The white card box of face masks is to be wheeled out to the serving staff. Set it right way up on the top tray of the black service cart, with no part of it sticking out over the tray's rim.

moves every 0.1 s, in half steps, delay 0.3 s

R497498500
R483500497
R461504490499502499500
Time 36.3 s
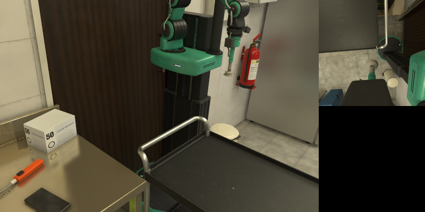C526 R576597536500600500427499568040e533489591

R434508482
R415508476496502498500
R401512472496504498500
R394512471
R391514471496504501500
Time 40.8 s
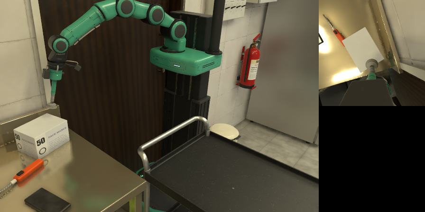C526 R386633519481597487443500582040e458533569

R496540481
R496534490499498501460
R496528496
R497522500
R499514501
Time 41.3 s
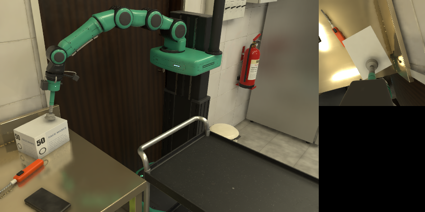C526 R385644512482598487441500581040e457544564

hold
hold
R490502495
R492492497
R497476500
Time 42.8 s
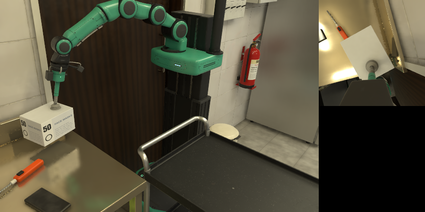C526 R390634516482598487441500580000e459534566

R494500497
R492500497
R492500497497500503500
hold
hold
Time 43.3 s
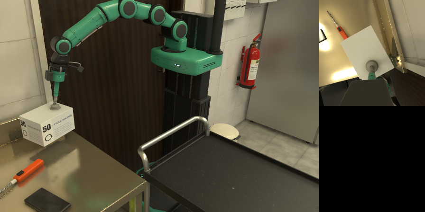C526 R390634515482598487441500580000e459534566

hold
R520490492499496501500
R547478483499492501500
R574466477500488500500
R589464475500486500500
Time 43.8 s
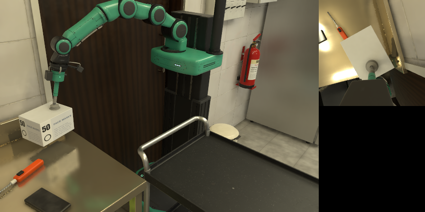C526 R390634515482597487441500580000e459534566

R597462472500484500500
R602466471499482499500
R603472470499480499500
R606478470500480497500
R606486470499480499500
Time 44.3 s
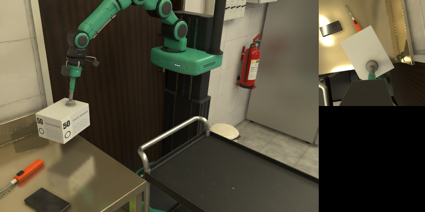C526 R412625509483597485431499573000e471520566

R607492469499478499500
R609496467500476500500
R609498467500476500500
R609502470499476499500
R607500469497474500500
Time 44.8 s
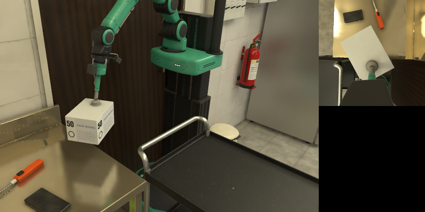C526 R440621501487598482419500558000e485509565

R609498470497474500500
R609498470499474499500
R607498469499474499500
R609500467499474499500
R609500467497474500500
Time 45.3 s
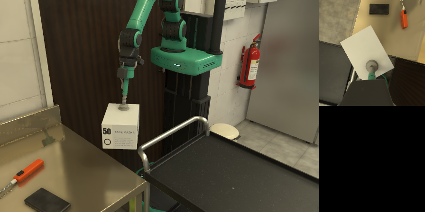C526 R469621493491598480408499539000e498505563

R612500467497472500500
R610500469497472500500
R610500469499474499500
R609502467499476499500
R609506467497476497500
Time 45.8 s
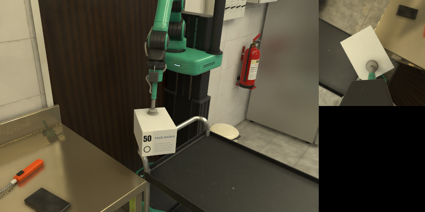C526 R498621485495598479401499516000e509505560

R610510469497476497500
R607514469499476499500
R606526470499478499500
R597542472496480498500
R579568476496484498500
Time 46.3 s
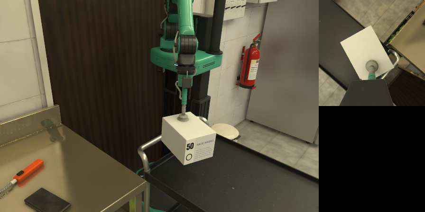C526 R526622477501598479400499494000e520508555

R557586482497488497500
R533592488499494499500
R517582492496496498500
R504566496
R499550499
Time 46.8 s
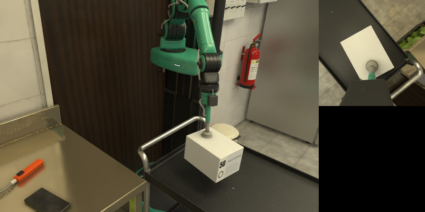C526 R547638471504598480402500479000e531521546

R499536499
R499526499
R497518500
hold
hold
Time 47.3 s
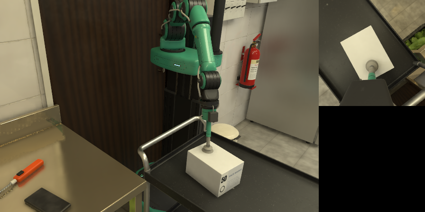C526 R549651470505598479403500478000e533531541

R499516501501500499530
hold
hold
hold
R496500507
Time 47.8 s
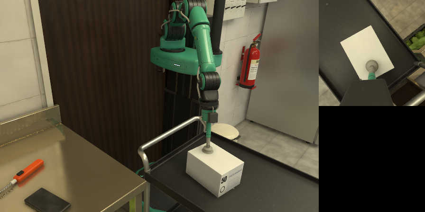C526 R549652470505598479403501478000e533532541

R495490510
R494482514
R494466517
R494448520
R493424525
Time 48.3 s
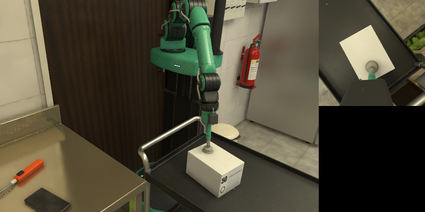C526 R549652470505598479403501478040e533531541

R490414534
R490416536
R492432532
R496458520
hold
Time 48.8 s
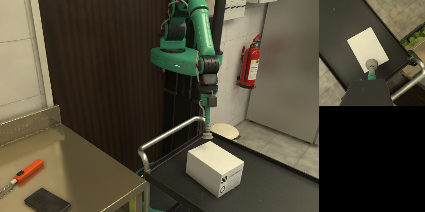C526 R547636476505598479403501478040e531519548

R499498501
hold
hold
hold
R500498506
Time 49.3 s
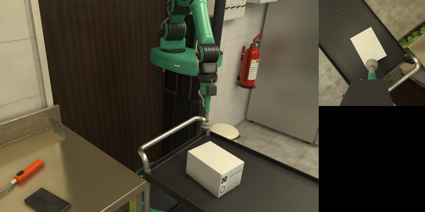C526 R547629479505598479403501478040e530512554

R503498506
R501498504
hold
hold
Re503498497
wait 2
